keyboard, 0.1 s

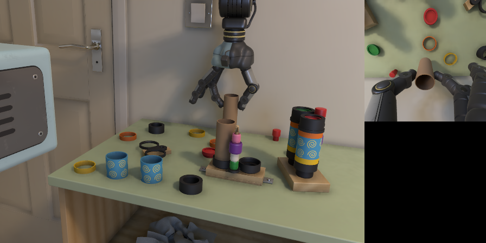R 151 245 987, 4 100 7, -91 1 41, 38, tips 0 -32 176, 30 108 169, 0 29 178, -30 109 168. Camera 1144, 1 30 95, 100 -3 0

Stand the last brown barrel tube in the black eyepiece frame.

> d1 r4 s21 e6 x15
